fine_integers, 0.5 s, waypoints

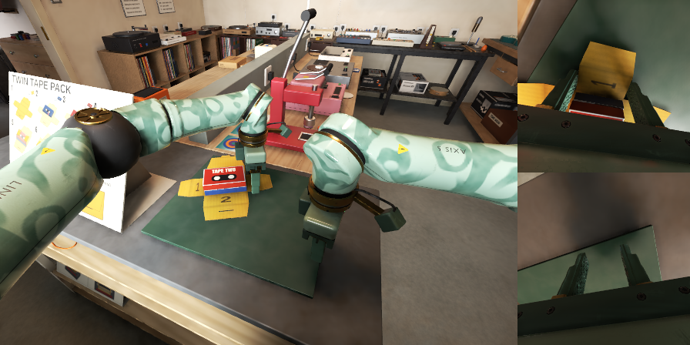R 455 -53 58, 1 -6 -100, -95 30 -3, 45. L 650 119 23, -1 0 -100, -95 -32 1, 69. Base. Camera 194 17 424, 76 15 -63, 19 -98 0
45507,-5267,5778,18354,-25114,874,4546,65025,11868,2256,25475,-18347,-90,6943,0,0,0

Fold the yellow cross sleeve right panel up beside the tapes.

45854,-4517,3463,16751,-26276,946,4546,65699,10915,2277,27799,-14537,-109,6692,1,-2,0
